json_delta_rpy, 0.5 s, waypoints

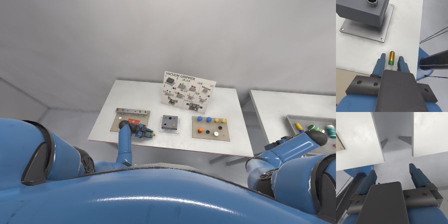R 336 -662 150, 0 0 -100, 0 -100 0, 94. L 393 176 27, 5 -70 -71, -100 -7 0, 36. Base. Head 6 59. Camera 97 7 894, 51 5 -86, 10 -99 0

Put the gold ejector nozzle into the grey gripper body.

{"right": {"position": {"x": 0.2, "y": 0.0, "z": -0.1}}, "left": {"position": {"x": 0.1, "y": -5.5, "z": -6.2}, "rotation": {"roll": 0.1, "pitch": 0.0, "yaw": 0.1}}}
